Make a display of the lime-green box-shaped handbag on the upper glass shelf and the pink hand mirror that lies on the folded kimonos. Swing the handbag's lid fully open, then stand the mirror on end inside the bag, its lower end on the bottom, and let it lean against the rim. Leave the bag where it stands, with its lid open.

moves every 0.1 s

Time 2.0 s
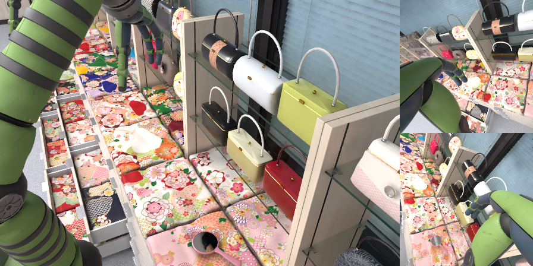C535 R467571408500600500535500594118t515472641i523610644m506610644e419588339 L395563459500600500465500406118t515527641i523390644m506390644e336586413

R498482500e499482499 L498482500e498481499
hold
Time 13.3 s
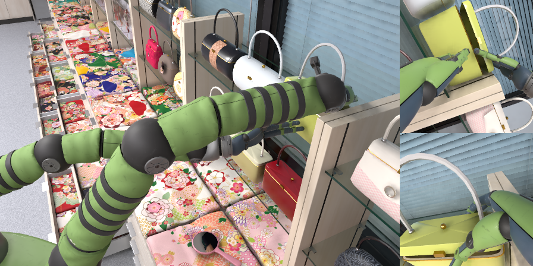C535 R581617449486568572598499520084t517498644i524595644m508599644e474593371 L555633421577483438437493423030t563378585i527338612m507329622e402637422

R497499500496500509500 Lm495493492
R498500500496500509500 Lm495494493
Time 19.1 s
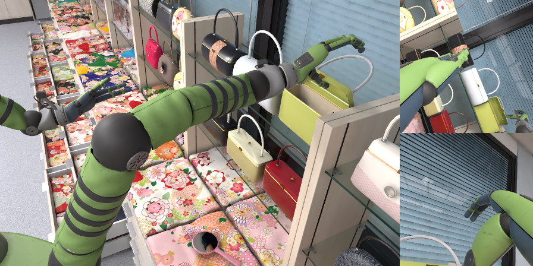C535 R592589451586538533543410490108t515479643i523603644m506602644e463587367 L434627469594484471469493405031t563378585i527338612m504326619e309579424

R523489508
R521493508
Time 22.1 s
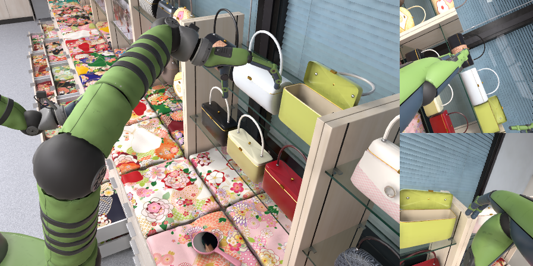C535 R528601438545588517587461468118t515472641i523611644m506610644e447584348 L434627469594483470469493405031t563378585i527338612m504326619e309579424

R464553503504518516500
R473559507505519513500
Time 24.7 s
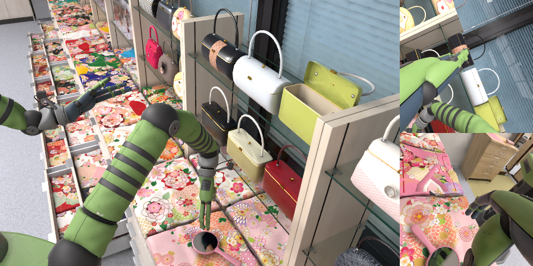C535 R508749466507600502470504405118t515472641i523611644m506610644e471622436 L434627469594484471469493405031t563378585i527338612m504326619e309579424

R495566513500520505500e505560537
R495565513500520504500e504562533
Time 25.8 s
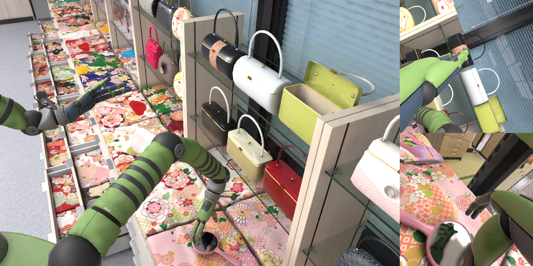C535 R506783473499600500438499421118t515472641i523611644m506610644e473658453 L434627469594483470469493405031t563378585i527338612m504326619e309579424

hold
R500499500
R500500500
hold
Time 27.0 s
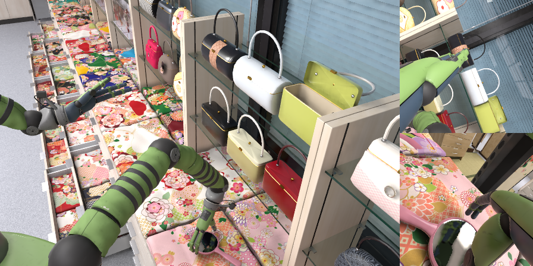C535 R504794470499600499438498421118t515472641i523611644m506610644e469667457 L434627469594484470469493405031t563378585i527338612m504326619e309579424

R499515499e496519505
R500512498e495515504
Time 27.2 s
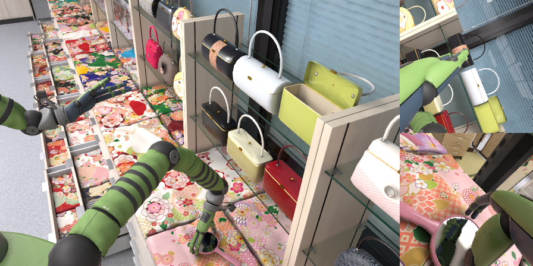C535 R504797470499600498438498421118t515472641i523611644m506610644e468670457 L434627469594483470469493405031t563378585i527338612m504326619e309579424

R499508499e496511503
hold
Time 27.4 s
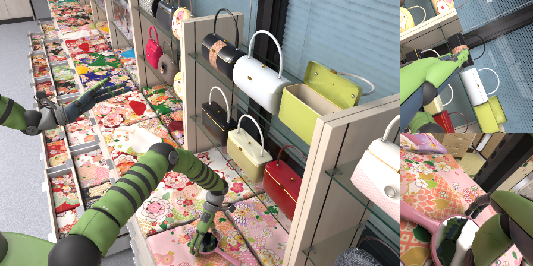C535 R504797470498600498438497421118t515472641i523611644m506611643e468672458 L433627469594483470469493405031t563378585i527338612m504326619e309579424

hold
Rm500500501
hold
Rt500503501i500497500m500496501
Rt500508503i500491500m500490501
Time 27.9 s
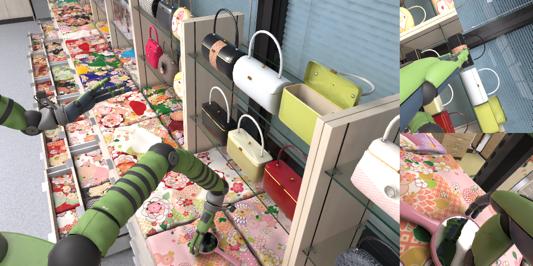C535 R504797470498600498438497421118t515472640i523610644m506610643e467672458 L433627469594483470469493405031t563378585i527338612m504326619e309579424

Rt500512502i500488500m500487501
Rt500514505i500488500m500487501
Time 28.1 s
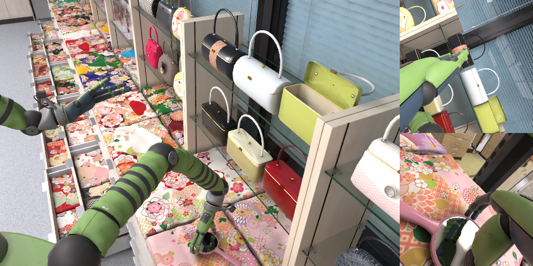C535 R504797470498600498438497421113t515476642i523603644m506604643e467672458 L433627469594483470469493405031t563378585i527338612m504326619e309579424

Rt500515503i500488500m500487501
Rt500505502i500500501m500487501
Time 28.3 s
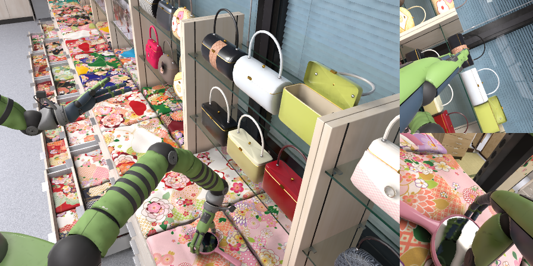C535 R504797470499600498438498421110t515476642i523601643m506602643e467672458 L433627469594483470469493405031t563378585i527338612m504326619e309579424

Ri500497501m500498501
Rt500511503i499493501m500497501
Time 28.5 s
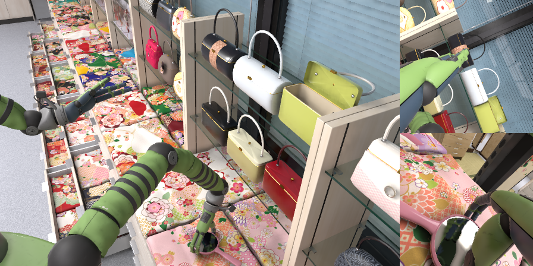C535 R504797470499600498438498421110t515476642i523602644m506602643e467672458 L433627469594483470469493405031t563378585i527338612m504326619e309579424

Rt501518505i499488501m500495501
Rt501521505i499486500
Ri499486501m500493501
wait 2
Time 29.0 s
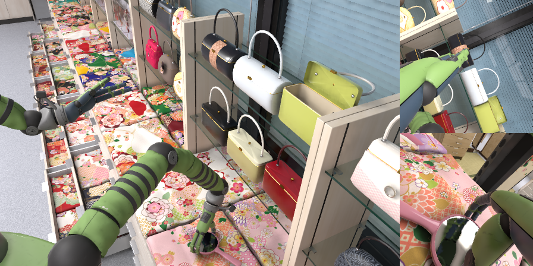C535 R504797470499600498438498421109t515478642i523601644m506602643e467672458 L433627469594483470469493405031t563378585i527338612m504326619e309579424

R497491502501503499500
R496474505501505499500
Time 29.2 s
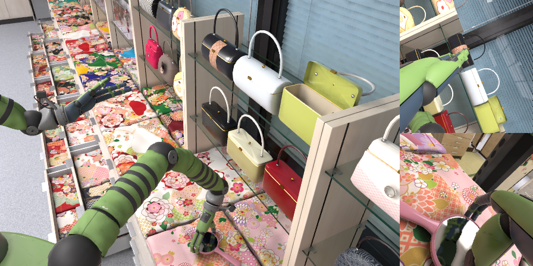C535 R504796470499600499437498422108t515478643i523601644m506602644e467671458 L434627469594484470469493405031t563378585i527338612m504326619e309579424

R495453508502508498500e485461502
R495437509503510498500e481451501
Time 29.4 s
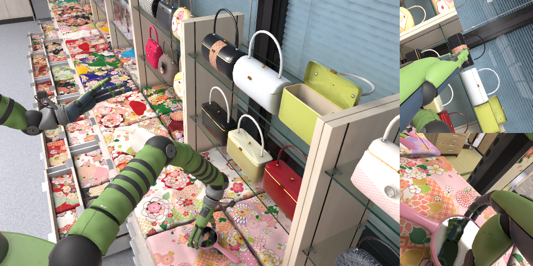C535 R504787472500600500433500425108t515478643i523601644m506602644e466665458 L434627469594483470469493405031t563378585i527338612m504326619e309579424

R494431508505511497500e476445499
R495430507506511496500e475444496
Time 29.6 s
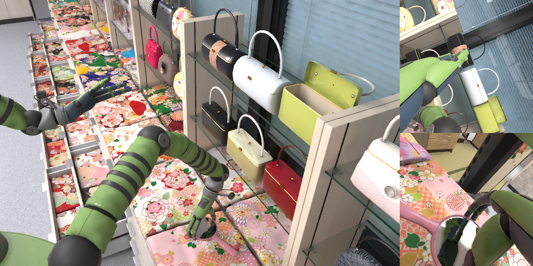C535 R503775474502600503428504430108t515478643i523601644m506602644e461656458 L434627469594483470469493405031t563378585i527338612m504326619e309579424

R496430505507510495500e476441490
R496431504508510494500e474443488
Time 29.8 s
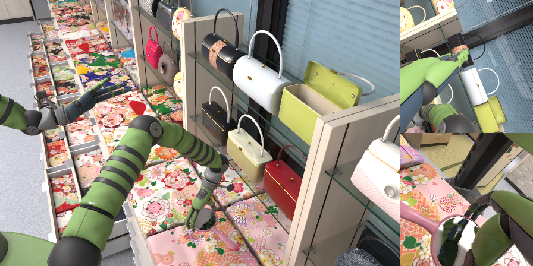C535 R502763475506600508424509435108t515478643i523601644m506602644e457645457 L434627469594483470469493405031t563378585i527338612m504326619e309579424

R497431502510511494500e471444484
R496432501511511493500e469445481
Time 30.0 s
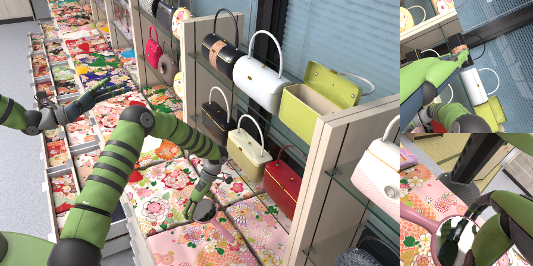C535 R502751476510599513421516441108t515478643i523601644m506602644e452634454 L434627469594483470469493405031t563378585i527338612m504326619e309579424

R497432500512511492500e465448479
R497432499513511491500e465448474
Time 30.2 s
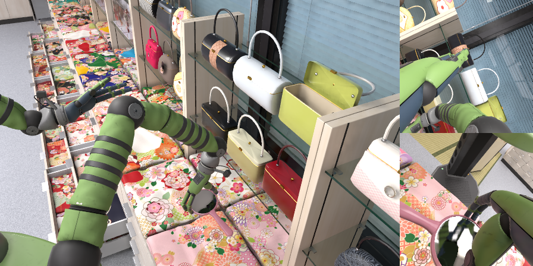C535 R502739476516597520418525448108t515478643i523601644m506602644e446625450 L434627469594483470469493405031t563378585i527338612m504326619e309579424

R498432499514511490500e465449469
R497432498514511490500e462454470
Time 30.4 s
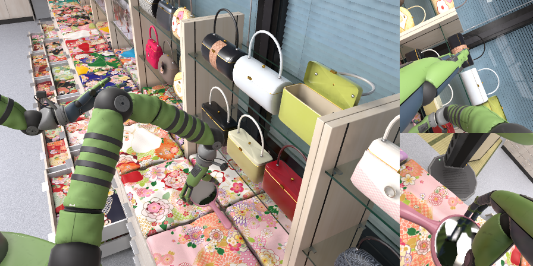C535 R502727477524593527417534457108t515478643i523601644m506602644e440615445 L434627469594483470469493405031t563378585i527338612m504326619e309579424

R497432498514511490500e460460469
R497432498514511490500e455468473
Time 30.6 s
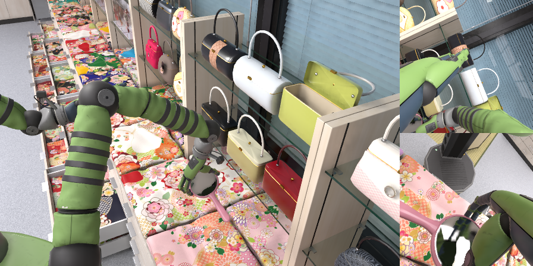C535 R502715477531589533416543466108t515478643i523601644m506602644e433607439 L434627469594483470469493405031t563378585i527338612m504326619e309579424

R497433498514511490500e457470470 L499500499
R498433498514511490500e456476473
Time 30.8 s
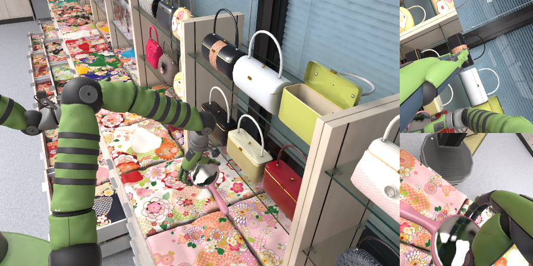C535 R502703477539584538417550476108t515478643i523601644m506602644e425602434 L434627469594483470469493405031t563378585i527338612m504326619e309579424

R499433496515510491500e459480473
R500433495515509491500
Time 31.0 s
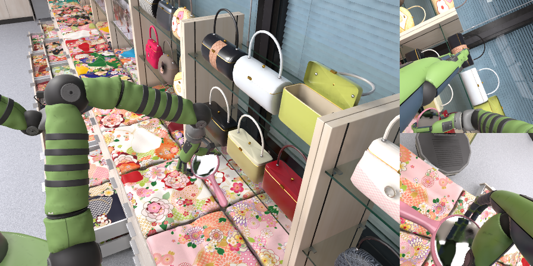C535 R503691477546577543419556486108t515478643i523601644m506602644e417598429 L434627469594483470469493405031t563378585i527338612m504326619e309579424

R500433493516508492500
R501434491516508494500
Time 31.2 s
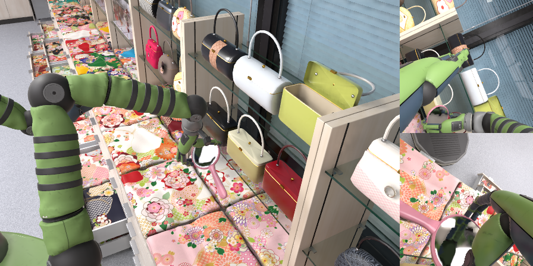C535 R503679476552571548421561495108t515478643i523601644m506602644e411594422 L434627469594483470469493405031t563378585i527338612m504326619e309579424

R503434489517507495500
R504435487517505496500
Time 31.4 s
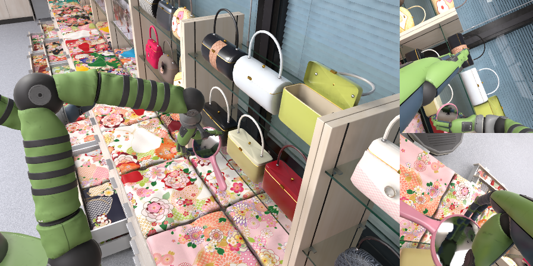C535 R504667474556564553423563505108t515478643i523601644m506602644e408590415 L434627469594483470469493405031t563378585i527338612m504326619e309579424

R505435485518504496500
R506436483519503497500
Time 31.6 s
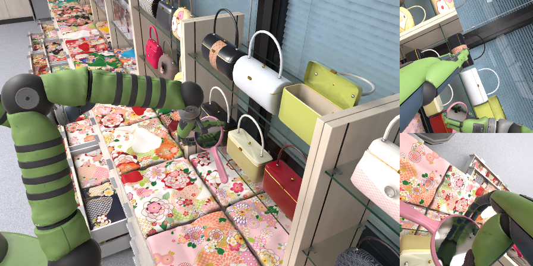C535 R505655472558557558424564514108t515478643i523601644m506602644e406587408 L434627469594483470469493405031t563378585i527338612m504326619e309579424

R507436481520502498500
R508437479521500499500
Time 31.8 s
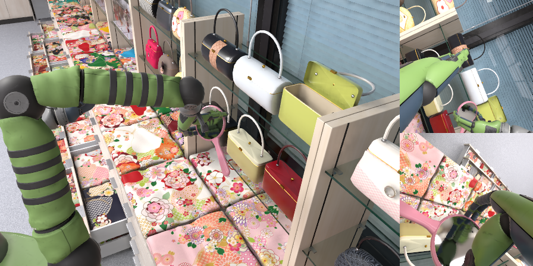C535 R506643469559549564425562523108t515478643i523601644m506602644e405585401 L434627469594483470469493405031t563378585i527338612m504326619e309579424

R509438478521499500500
R509438476522499500500
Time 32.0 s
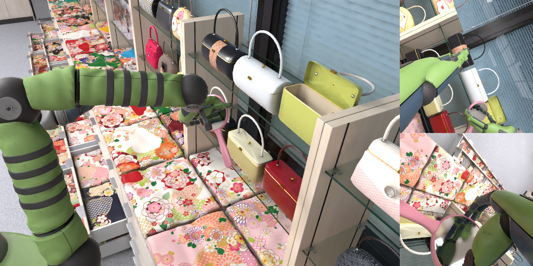C535 R508632466559540570424558530108t515478643i523601644m506602644e405583394 L434627469594483470469493405031t563378585i527338612m504326619e309579424

R510439476522499500500
R509439476522498500500
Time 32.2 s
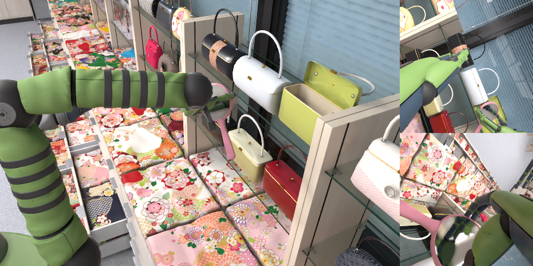C535 R510621462558531575424553537108t515478643i523601644m506602644e406581388 L434627469594483470469493405031t563378585i527338612m504326619e309579424

R510439476522498500500
R510439477522498500500e507497491
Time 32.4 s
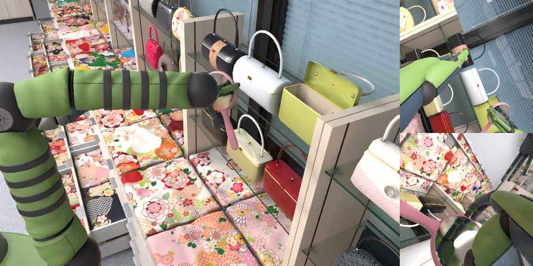C535 R512609458557521579423548543108t515478643i523601644m506602644e407580384 L434627469594483470469493405031t563378585i527338612m504326619e309579424

R510442478521499500500e505502518
R510445480520499500500e506508545
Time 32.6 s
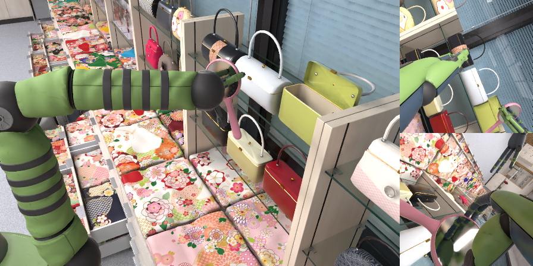C535 R514599454557511582423542548108t515478643i523601644m506602644e408580385 L434627469594483470469493405031t563378585i527338612m504326619e309579424

R513447483520501499500e513512555
R519447484522502499500e520510546
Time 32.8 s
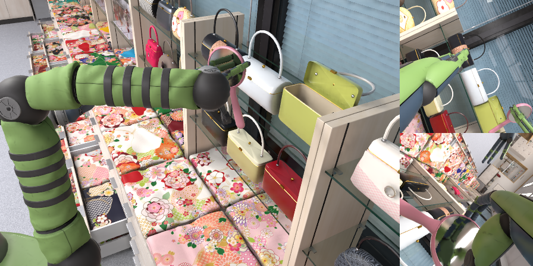C535 R516589452557501582423536553108t515478643i523601644m506602644e410582395 L434627469594483471469493405031t563378585i527338612m504326619e309579424

R528450486523505499500e523503518
R536455488522508499500
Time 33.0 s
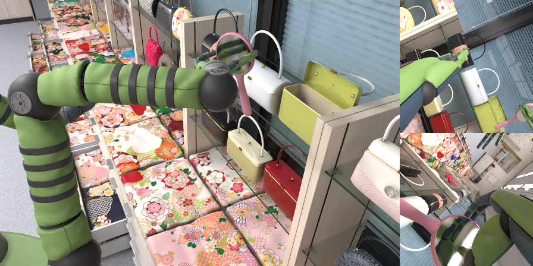C535 R522580449560490580425528560108t515478643i523601644m506602644e414583400 L434627469594483471469493405031t563378585i527338612m504326619e309579424

R544464492521511499500
R550472497519514499500
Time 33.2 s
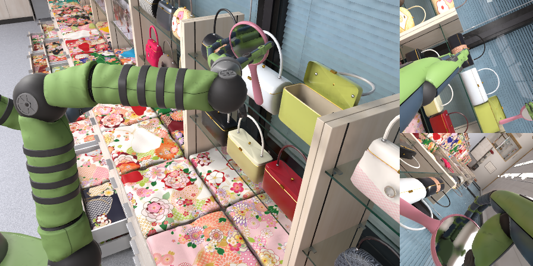C535 R530573448565480574429520568108t515478643i523601644m506602644e418583398 L434627469594483470469493405031t563378585i527338612m504326619e309579424

R555483504517517499500
R559492508515519500500
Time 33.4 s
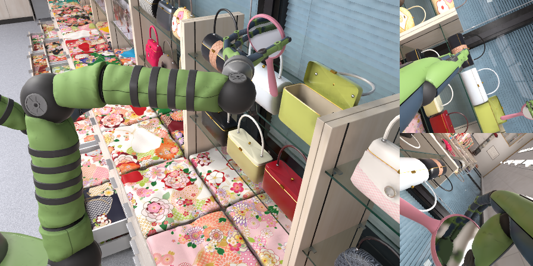C535 R541569448572473564437513576108t515478643i523601644m506602644e422582397 L434627469594483471469493405031t563378585i527338612m504326619e309579424

R559499511513520500500
R558504512511520501500e525504508
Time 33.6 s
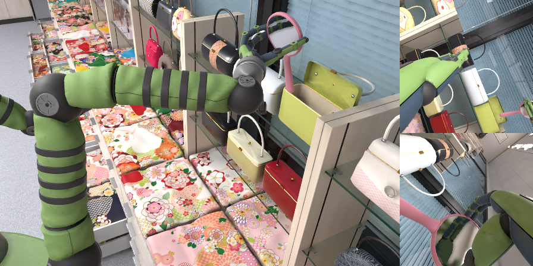C535 R552569450579469553446507584108t515478643i523601644m506602644e426582397 L434627469594483471469493405031t563378585i527338612m504326619e309579424

R549505511508517501500e522505509
R537505509506513501500e518504509
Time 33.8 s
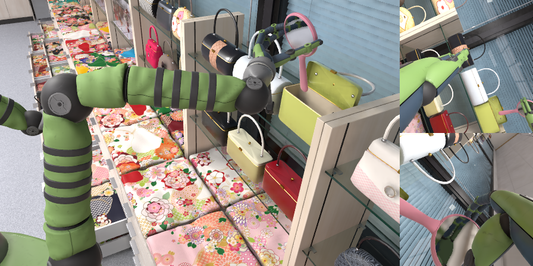C535 R561570451584467543455502589108t515478643i523601644m506602644e430583399 L434627469594484471469493405031t563378585i527338612m504326619e309579424

R522503506503508500500
hold
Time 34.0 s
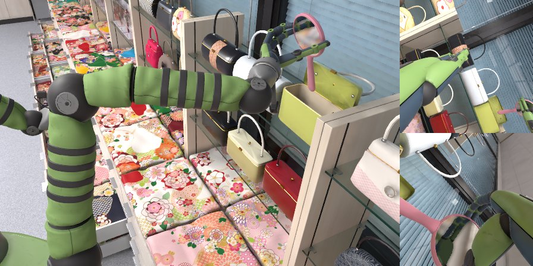C535 R565571452586466539459500591108t515478643i523601644m506602644e433584400 L434627469594483471469493405031t563378585i527338612m504326619e309579424

hold
R499500499500501500500
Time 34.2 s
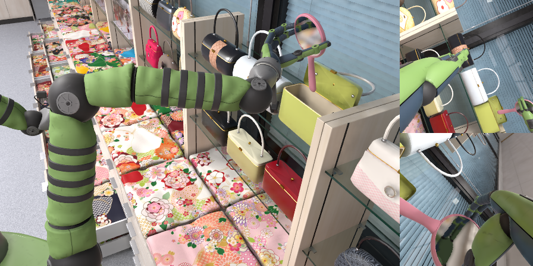C535 R566571452586466538459500591108t515478643i523601644m506602644e433584400 L434627469594483470469493405031t563378585i527338612m504326619e309579424

hold
Rt499519504m501493499
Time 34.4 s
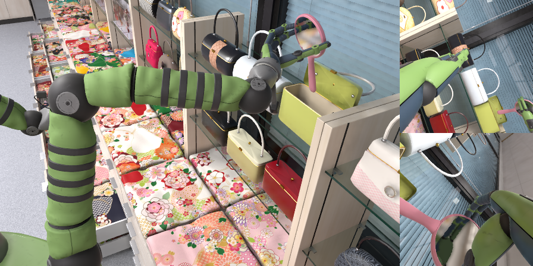C535 R566571452586466538460500592108t515478643i523601644m506602644e433584400 L434627469594483470469493405031t563378585i527338612m504326619e309579424

hold
R498506499501500499500
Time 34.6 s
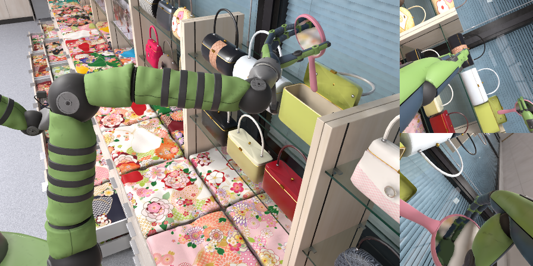C535 R566571452586466538460500592108t514478642i523601644m507602643e433584400 L434627469594483470469493405031t563378585i527338612m504326619e309579424

R499517499501500497500
R500530500502500495500
